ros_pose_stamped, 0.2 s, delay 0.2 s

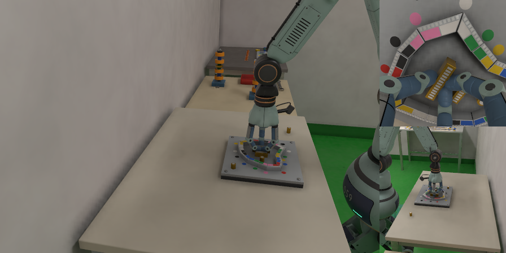R 304 -115 36, -4 -6 -100, 26 96 -7, 7, tips 0 -16 146, 6 7 143, -7 7 142. Base. Camera 574 731 484, -5 -91 -40, -100 5 0
pose: {position: {x: 0.3041, y: -0.1149, z: 0.0361}, orientation: {x: -0.131, y: -0.991, z: 0.033, w: 0.016}}
gripper: {position: 0.0072}
thumb: {thumb_x: 0.0000, thumb_y: -0.0157, thumb_z: 0.1456}
index: {index_x: 0.0060, index_y: 0.0072, index_z: 0.1427}
middle: {middle_x: -0.0066, middle_y: 0.0072, middle_z: 0.1423}
base: {forward: 0.0000, left: 0.0000, turn_left: 0.000}

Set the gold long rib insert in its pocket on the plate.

pose: {position: {x: 0.3043, y: -0.1150, z: 0.0277}, orientation: {x: -0.131, y: -0.991, z: 0.033, w: 0.017}}
gripper: {position: 0.0000}
thumb: {thumb_x: 0.0000, thumb_y: -0.0037, thumb_z: 0.1397}
index: {index_x: -0.0015, index_y: -0.0008, index_z: 0.1373}
middle: {middle_x: 0.0001, middle_y: 0.0002, middle_z: 0.1371}
base: {forward: 0.0001, left: 0.0000, turn_left: 0.000}
